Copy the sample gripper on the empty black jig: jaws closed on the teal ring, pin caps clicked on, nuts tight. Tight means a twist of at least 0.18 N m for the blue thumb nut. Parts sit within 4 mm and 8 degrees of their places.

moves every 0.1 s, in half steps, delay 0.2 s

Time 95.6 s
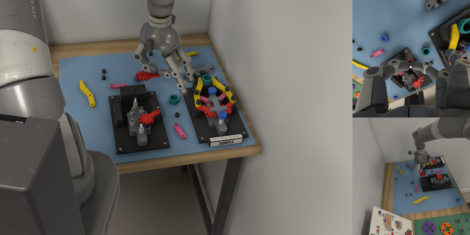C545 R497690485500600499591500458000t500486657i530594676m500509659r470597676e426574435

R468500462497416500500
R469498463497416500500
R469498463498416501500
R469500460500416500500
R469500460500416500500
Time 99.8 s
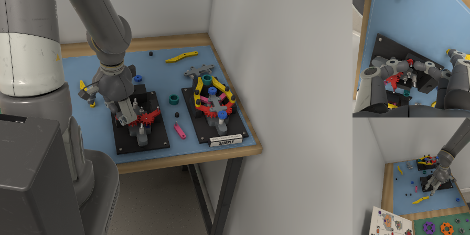C545 R469702451501600505438497579012t500482656i530603672m500517660r470605672e446547404

Ri500509493r500509492
R502498499t500496503i500504496r500505496
R502484499r500505496
R502466499t500496502i500504496m500501499
R506448501500504500500t500501500i500505496m500501500
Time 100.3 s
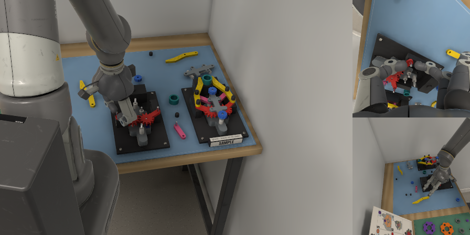C545 R469701451502600505438497579016t500478657i530620661m500518660r470621660e446547403

R524446502498510501500t500503499m500501500
R558468503497524500500e504498492
R589490504496538501500i500501499e508510527
R605500505496544501500e517518548
R615504505497548502500e524522557
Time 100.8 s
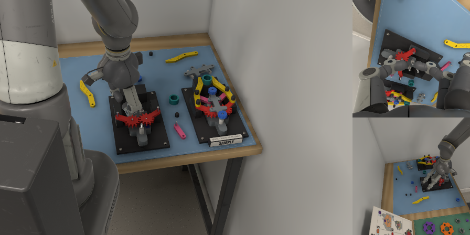C545 R476690451502600504446497584018t500477659i530625657m500519660r470623659e447543394

R616516504497548502500
R605532505496542501500
R575554503498530501500
R546562500500518500500
R520542500502508499500
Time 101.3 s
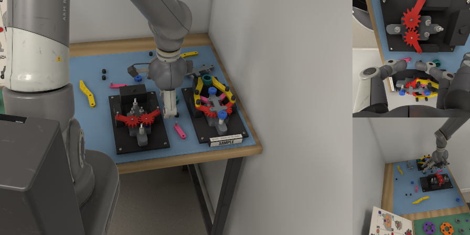C545 R506694452500600500487500599017t500478658i530625657m500519660r470623659e454551411

R503516500
hold
hold
hold
hold
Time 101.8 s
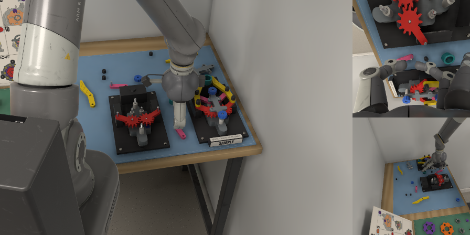C545 R512703452500600500496500600017t500478658i530625657m500519660r470623659e460557419

hold
R498514501
R498528501499502498500
R500536500
R498536501
R500524500
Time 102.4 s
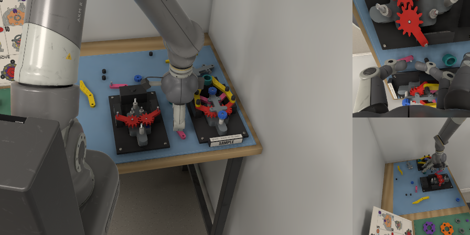C545 R512706452500600499496501600017t500478658i530625657m500519660r470623659e461558421

hold
hold
hold
hold
Rt500505500m500495500
